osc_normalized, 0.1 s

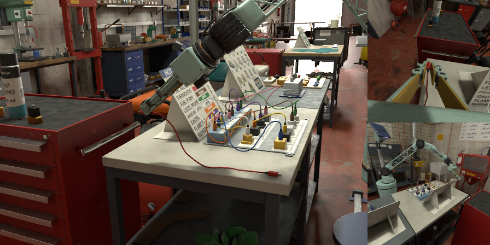R 979 -585 1048, 20 -73 -65, -97 -26 -1, 13. Base. Camera 1791 190 1315, -75 -59 -28, -61 79 -3

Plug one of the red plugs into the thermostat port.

[-0.068, 0.092, 0.085, 0.041, 0.025, 0.000, 1.00, 0.000, 0.000, 0.000]
